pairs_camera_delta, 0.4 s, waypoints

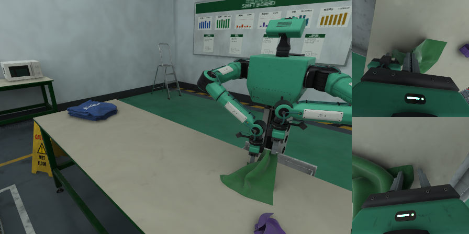R 416 249 1102, -1 93 38, 40 -34 85, 41. L 461 160 947, -1 93 38, -44 34 -83, 2. Base. Camera 1459, 0 -93 -37

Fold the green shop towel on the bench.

R: position x=+0 y=+6 z=+3 rotation rx=+0.1 ry=+0.0 rz=-0.1 | L: position x=+0 y=+0 z=+0 rotation rx=-0.1 ry=+0.0 rz=-0.1 grip=-1 | base forward=+0 left=+0 turn_left=+0.0
